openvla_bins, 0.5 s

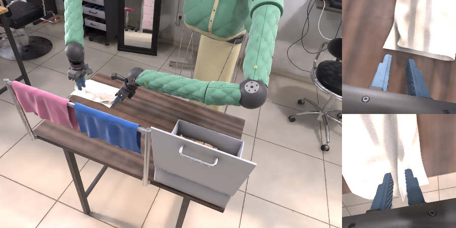R -479 -147 1329, -9 72 69, -35 62 -70, 21. L -273 -76 1264, -58 44 69, 35 -62 70, 25. Camera 1653, 10 -72 -69

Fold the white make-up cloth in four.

127 139 138 128 128 128 34 128 128 128 128 128 128 58
